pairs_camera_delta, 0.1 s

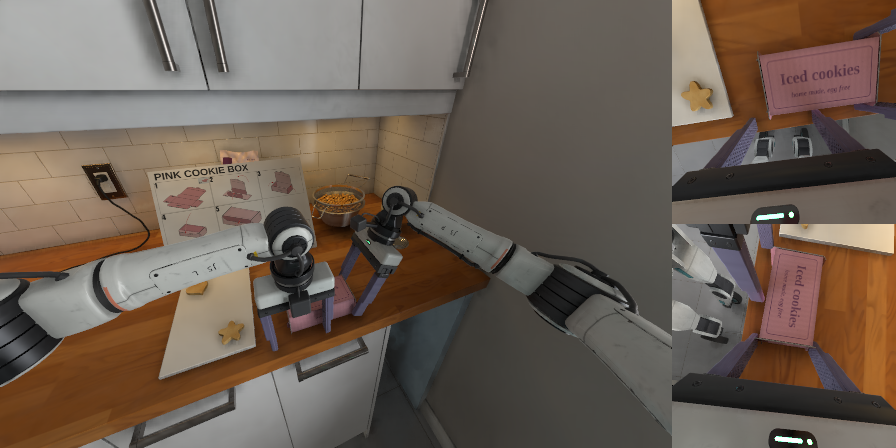R 33 174 556, -39 86 34, -37 -48 80, 93. L -73 227 466, -2 83 56, 94 -18 30, 99. Base. Camera 458, 0 -86 -52

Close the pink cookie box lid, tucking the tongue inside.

R: position x=+0 y=+0 z=+1 grip=+17 | L: position x=+0 y=+0 z=+0 rotation rx=-0.1 ry=+0.0 rz=+0.0 | base forward=+0 left=+0 turn_left=+0.0
